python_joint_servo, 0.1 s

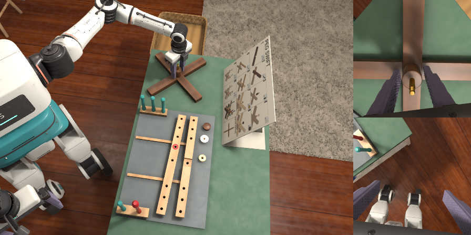R joints 115 21 -92 90 -66 97 -110, 436 -61 328, 0 0 -100, 0 -100 0, 128. L joints 100 121 -112 82 87 -76 -31, 123 712 51, 0 0 -100, -12 99 0, 47. Torso joints 371. Base. Camera 766 149 1172, -35 31 -88, 63 78 2
right.servo_j([2.010, 0.368, -1.599, 1.574, -1.159, 1.697, -1.915])
right.gripper.move(0.128)
left.servo_j([1.743, 2.118, -1.952, 1.424, 1.511, -1.328, -0.547])
left.gripper.move(0.047)
torso.move(0.371)
base.move(0.000, 0.000, 0.000)

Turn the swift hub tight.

left.servo_j([1.743, 2.119, -1.951, 1.425, 1.510, -1.328, -0.545])
left.gripper.move(0.031)
